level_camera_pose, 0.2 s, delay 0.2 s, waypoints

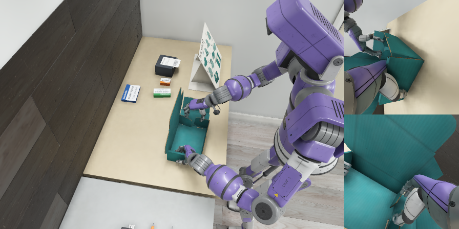R 128 1064 894, -5 100 1, -95 -5 32, 58, tips 15 11 124, 21 84 125, 4 83 125, -12 84 122. L 49 1124 682, -64 76 13, -24 -3 -97, 8, tips 14 -36 124, 20 -58 124, 4 -58 124, -12 -59 122. Base. Camera 1147, 1 76 65, 100 -1 0
R532766474495600501405495532058t500500500i500500500m500500500r500500500 L512781421436576513476497403008t500500500i500500500m500500500r500500500 B500500500

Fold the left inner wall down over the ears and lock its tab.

R532762474497600501405497532058i500499500m500499500 L512784420434574515475498403000t504490497i501501500m501501500
